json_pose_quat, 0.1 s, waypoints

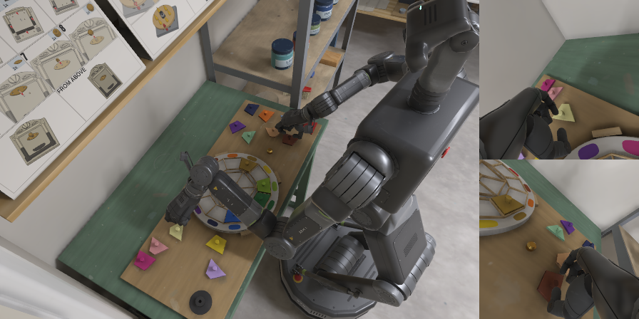R 365 -47 40, 0 0 -100, 95 31 0, 14, tips 18 26 107, 17 68 107, 6 44 74, -10 40 66, -22 39 60. L 406 460 70, 1 0 -100, -21 -98 0, 15, tips 18 -26 106, 17 -68 108, 6 -43 74, -10 -40 66, -21 -39 59. Base. Camera -90 641 1051, 42 -39 -82, -73 -68 -6
{"right": {"position": [0.365, -0.047, 0.040], "rotation": [0.002, -0.589, -0.808, 0.000], "gripper": 0.014, "thumb": [0.018, 0.026, 0.107], "index": [0.017, 0.068, 0.107], "middle": [0.006, 0.044, 0.074], "ring": [-0.010, 0.040, 0.066], "little": [-0.022, 0.039, 0.060]}, "left": {"position": [0.406, 0.460, 0.070], "rotation": [0.002, 0.995, -0.104, 0.003], "gripper": 0.015, "thumb": [0.018, -0.026, 0.106], "index": [0.017, -0.068, 0.108], "middle": [0.006, -0.043, 0.074], "ring": [-0.010, -0.040, 0.066], "little": [-0.021, -0.039, 0.059]}, "base": [0.000, 0.000, 0.000]}

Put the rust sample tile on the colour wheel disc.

{"right": {"gripper": 0.015, "middle": [0.006, 0.044, 0.073], "little": [-0.021, 0.039, 0.060]}, "left": {"position": [0.408, 0.551, 0.070], "rotation": [-0.002, 0.988, 0.154, -0.002], "gripper": 0.016, "index": [0.016, -0.068, 0.107]}}
